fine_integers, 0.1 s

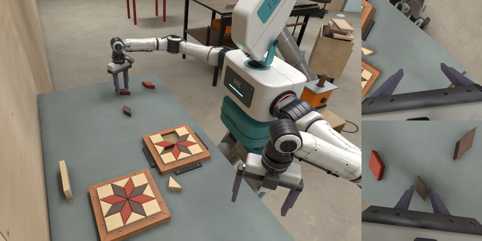R 527 -524 892, 0 0 -100, 88 48 0, 52. L 330 440 1028, 0 0 -100, -77 64 0, 128. Base. Camera 726 740 1657, -32 -72 -62, -92 38 4
52723,-52449,89194,16064,26986,-12,5199,32982,44011,102778,13251,-28454,-55,12800,0,0,0

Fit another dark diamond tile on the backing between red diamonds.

52724,-52441,89199,16062,26980,-11,2499,32957,44018,102800,13252,-28454,-54,12800,0,1,-3
